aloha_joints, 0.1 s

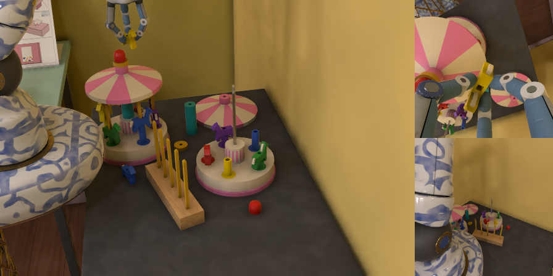R joints -11 28 54 106 -26 59 42, 315 347 272, 0 0 -100, 84 55 0, 17, tips 0 -19 147, 12 8 146, -13 9 146. Torso joints 570. Base. Camera 313 -905 759, 12 83 -55, 98 -18 -4
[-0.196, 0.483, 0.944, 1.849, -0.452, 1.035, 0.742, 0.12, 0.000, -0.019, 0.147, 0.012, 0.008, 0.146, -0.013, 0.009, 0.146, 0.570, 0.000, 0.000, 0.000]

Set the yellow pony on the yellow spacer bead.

[-0.031, 0.434, 0.978, 1.903, -0.424, 1.029, 0.535, 0.02, 0.000, -0.014, 0.145, 0.012, 0.005, 0.145, -0.013, 0.006, 0.145, 0.570, 0.000, 0.000, 0.000]
